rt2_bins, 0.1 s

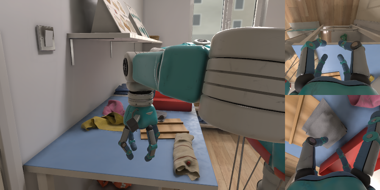R 481 -368 112, 10 0 -100, -5 -100 0, 34, tips 0 -24 123, 96 0 108, 0 24 123, -94 0 110. L 468 197 110, 0 0 -100, 74 67 0, 44, tips 0 29 123, 29 0 123, 0 -29 123, -29 0 123. Base. Camera 405 646 371, 12 -96 -24, -99 -13 0

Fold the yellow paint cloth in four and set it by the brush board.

0 131 136 129 127 129 141 186 128 128 128 128 128 128 128 128 128 128 128 128 128 128 128 128 128 128 166 128 128 128 128 128 128 128 128 128 128 128 128 128 128 128
